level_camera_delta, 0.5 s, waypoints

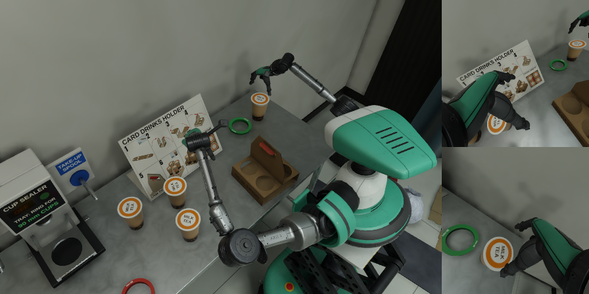R 201 1043 1276, -2 100 -1, -68 -1 73, 96, tips 15 -12 123, 24 104 125, 6 106 125, -10 40 66, -21 39 59. L -52 934 797, 28 94 19, 54 0 -84, 96, tips 14 11 123, 26 -111 122, 4 -117 124, -13 -115 118, -31 -109 99. Base. Camera 1233, 1 76 65, 100 -1 0

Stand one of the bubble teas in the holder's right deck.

R500500484499499500500t501500500i500502499m500500500r500500501l500500501 L501500499t500500499i500499500m500500500r500501500l500499500 B500500500
